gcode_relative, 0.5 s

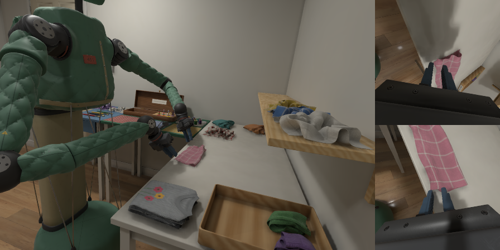R 595 13 815, 49 44 -75, 87 -20 45, 20. L 598 269 819, 49 -40 -77, 74 -28 61, 21. Base. Camera 931 -850 1213, -29 92 -25, 94 32 8

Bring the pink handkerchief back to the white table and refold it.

T1 G91 G1 X-0.8 Y6.7 Z20.1 A-3.1 B7.4 C-13.8 S25.5
T2 G91 G1 X2.2 Y16.5 Z23.5 A2.9 B4.2 C-7.7 S23.7
